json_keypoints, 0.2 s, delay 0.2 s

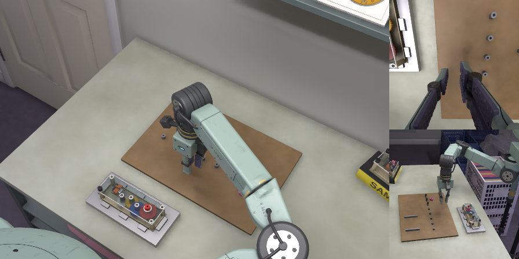R 660 178 100, -1 0 -100, 99 14 -1, 20. Base. Camera 148 -277 1148, 46 40 -80, 66 -75 1
{"arm": {"points": [661.4, 177.4, 220.0, 640.3, 175.0, 100.2, 680.1, 180.6, 99.8]}, "base": [0.0, 0.0, 0.000]}

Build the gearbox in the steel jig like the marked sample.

{"arm": {"points": [732.3, 126.1, 205.5, 712.1, 123.1, 85.5, 752.0, 128.8, 85.4]}, "base": [-0.2, 0.0, 0.000]}
